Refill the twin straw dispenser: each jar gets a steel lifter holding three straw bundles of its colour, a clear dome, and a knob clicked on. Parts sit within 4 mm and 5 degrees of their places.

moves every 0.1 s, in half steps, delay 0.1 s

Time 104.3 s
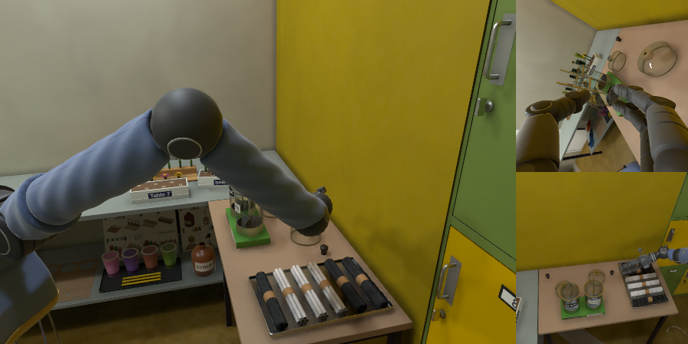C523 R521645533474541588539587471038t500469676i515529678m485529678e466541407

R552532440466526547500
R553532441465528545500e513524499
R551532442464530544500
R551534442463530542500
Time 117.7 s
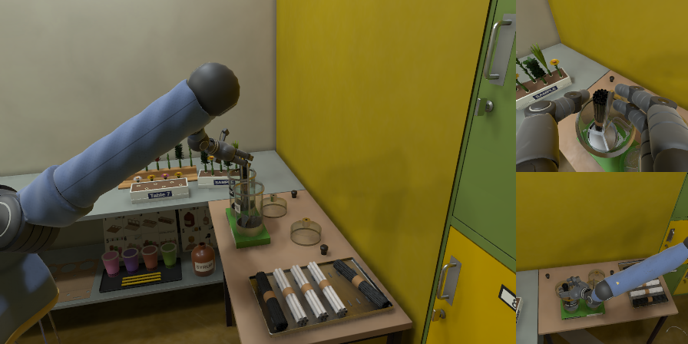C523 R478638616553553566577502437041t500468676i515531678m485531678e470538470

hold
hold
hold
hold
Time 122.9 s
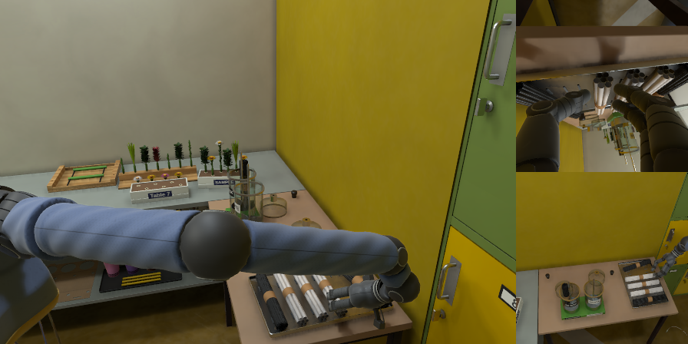C523 R558695470466572561406478474038t500469677i515529678m485530678e477587388

R492518498
R492512498
R494506499
hold
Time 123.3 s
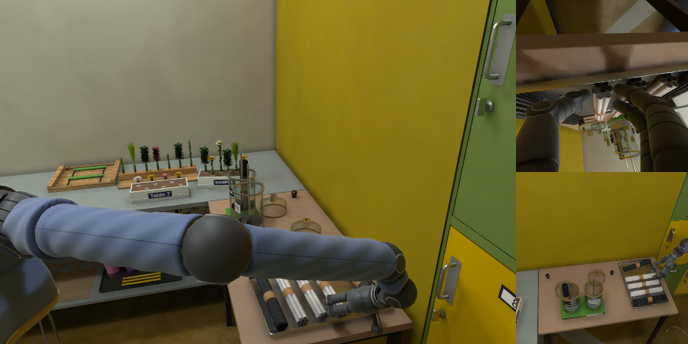C523 R557699470466572560406477474038t500469677i515529678m485530678e477589388

hold
R496498498t500504500i500495500m500496500
Rt500505500i500494500m500490500
Rt500505500m500495500
Rt500500499i500499500m500495500
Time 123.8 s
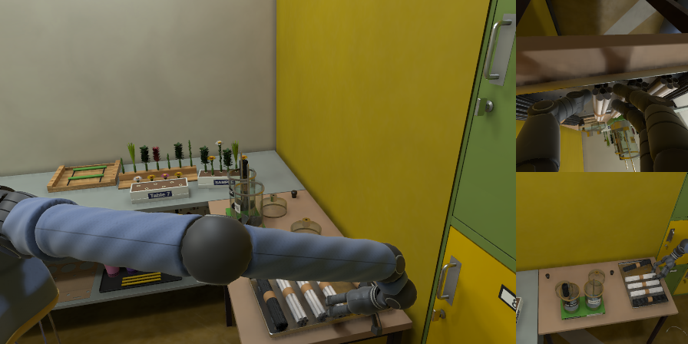C523 R557700470466572560406477474032t500472677i515526679m485526678e477590388

Rt500503499i500497499m500499499
Rt500507498i500494498m500496499
Rt500511497i500492497m500494498
Rt500511497i500491497m500493498
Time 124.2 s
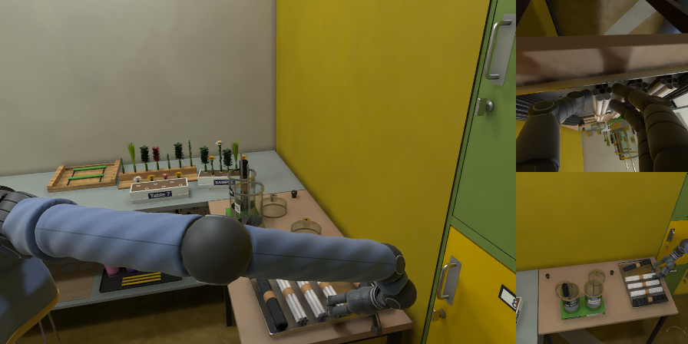C523 R557700470466572560406477474030t500472676i515525678m485524678e478590388

Rt500507498i500494498m500495498
hold
Rm500496499
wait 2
R496486500496502498500
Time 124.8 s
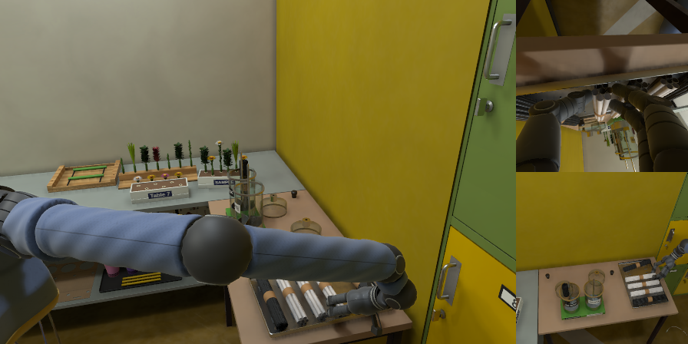C523 R557700470466572560406477474029t500473676i515525678m485524678e478590388

R495474503491502496500
R495456508482500494500e508478528
R495450510477498493500
R493444511474500492500t500508498i500493498m500495498
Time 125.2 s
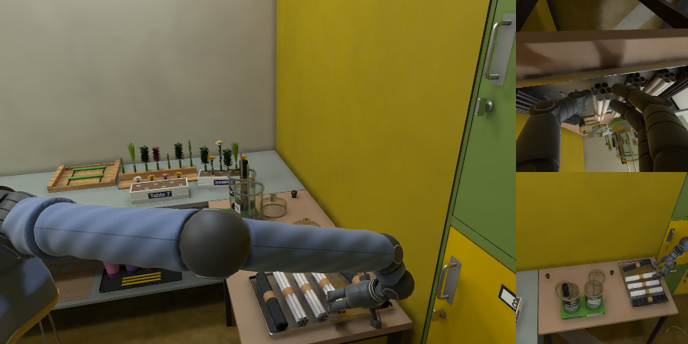C523 R557696471468577555405478476029t500473676i515525678m485524678e477586389

R492444510472500494500t500507498i500494498
R491444512472500494500
R492444514472498494500
R492444514471498492500m500496499
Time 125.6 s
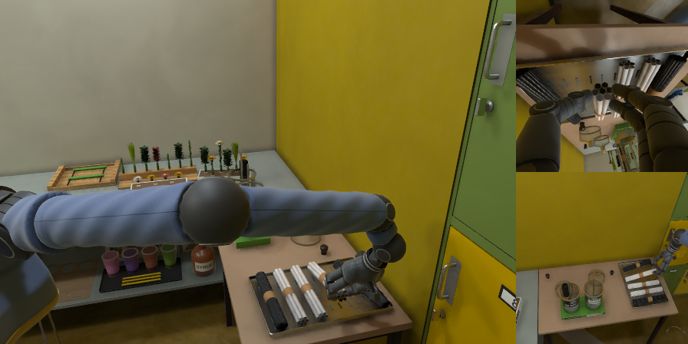C523 R556685473472587540404478481029t500473676i515525678m485523677e477573396

R491444515470500493500t500508497i500493498m500495499
R492444517469500491500t500507498i500494498m500496499
R492444517469500491500
R491436520467498488500
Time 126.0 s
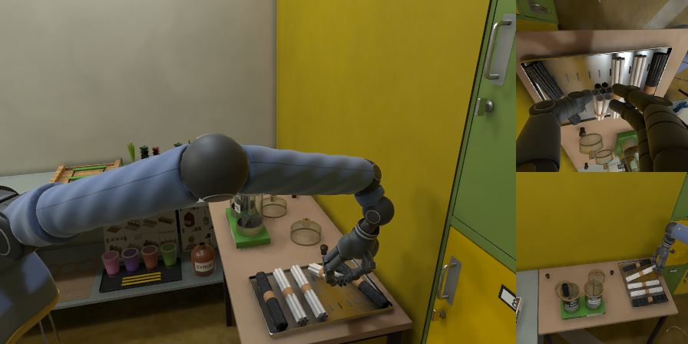C523 R555674476477595520403480485028t500473676i515525678m485524678e476558409

R488418526462496484500
R482400535459490476500t500508498i500493499m500495499
R474394542468480471500t500509497i500492498e454408578
R469394541482470467500t500508498e453428520
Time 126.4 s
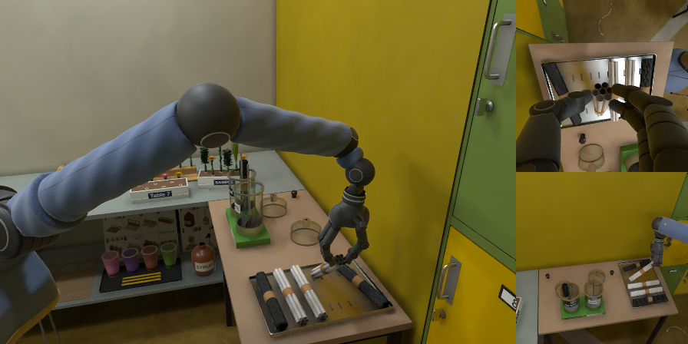C523 R553659481489599493402488486028t500474676i515526678m485523677e470539429

R468402539494460468500t500505499i500492498m500499500e450442470
R463410539503456470500t500503499i500493498e447448448
R457408552507448470500t500504499i500492498e441448440
R448406565509442469500t500506498m500499500e443456434
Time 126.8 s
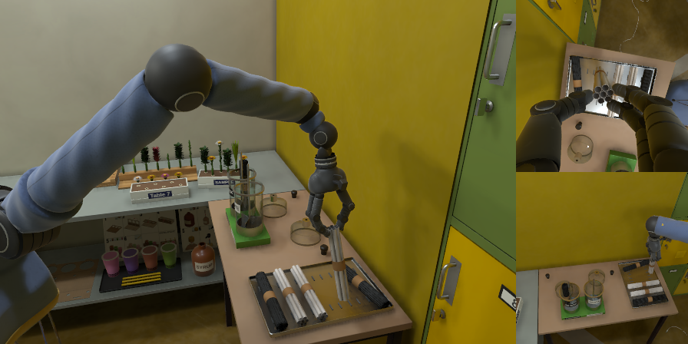C523 R548639489515598486408509461025t500475676i515526678m485520677e458523425

R443406571507440470500i500491497m500498499e464486423
R441410572504440472500t500508497i500490497m500497499e476502428
R444418573499440472500e493518439
R443418575496442472500t500509497i500489497m500498499e488506458
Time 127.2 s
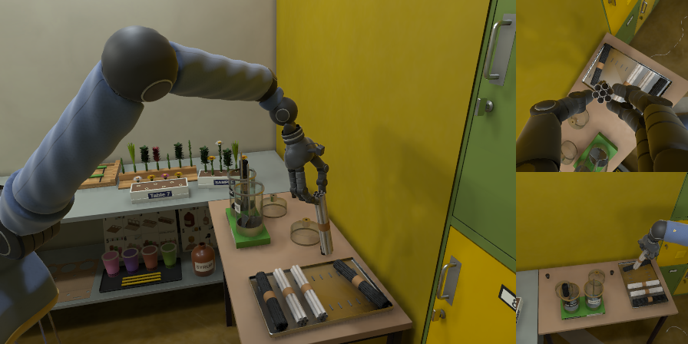C523 R537620504540592502437529428024t500475676i515526678m485518676e448517411

R441418579495444473500t500508498e486498473
R437418581492444472500e497506480
R436420582490444473500e500504488
R440424582489446474500e504506495
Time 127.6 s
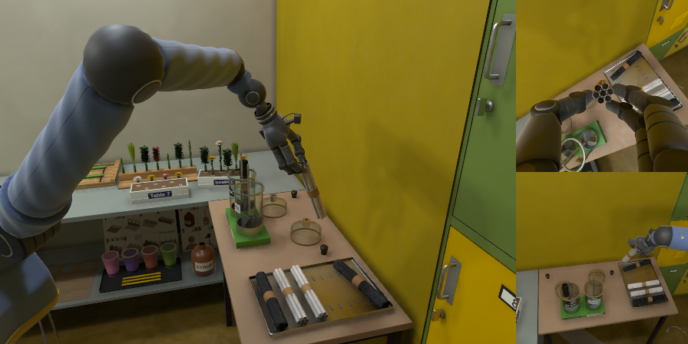C523 R526603521554582517479533408024t500475676i515526678m485517676e444516405

R440424582487446475500e511510503
R439428585487448475500e505502508
R439430585488450477500e501494516
R436432587488452477500e516506518
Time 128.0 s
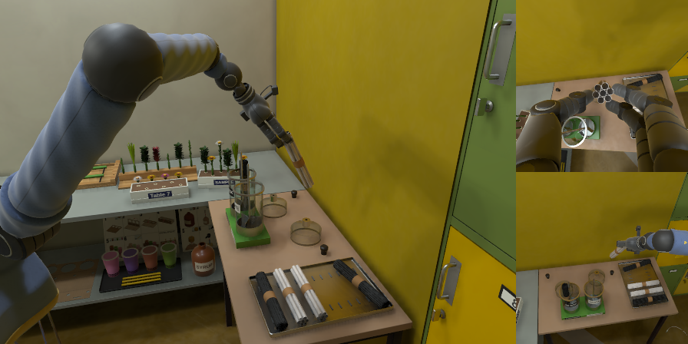C523 R514587540559574532521524405024t500475676i515526678m485517676e443515406

R434434588489452479500e516506523
R437440588490454480500e505496527
R435446589489456483500e520506537
R434458591492460486500e527510540
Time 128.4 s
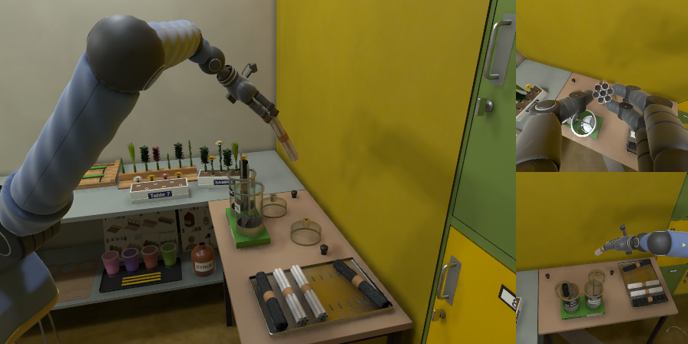C523 R501574559557569545555509417024t500475676i515526678m485517676e443512412

R445476581494466490500e517504539
R452488567496474493500e508498535
R462500549498482497500e510502527
R473506533500488500500
